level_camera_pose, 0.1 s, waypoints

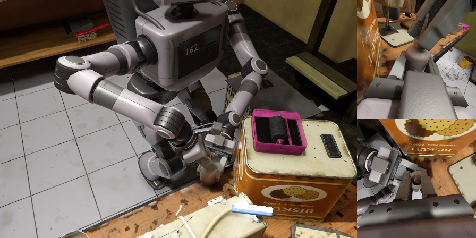R 85 672 500, 53 85 7, 14 0 -99, 24. L 85 729 501, -39 15 -91, -92 0 39, 47. Camera 1530, 0 71 71, 100 1 0
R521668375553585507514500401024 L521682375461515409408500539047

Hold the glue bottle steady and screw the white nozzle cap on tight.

R521668375553585496493500400016 L521682375462515409408500538039
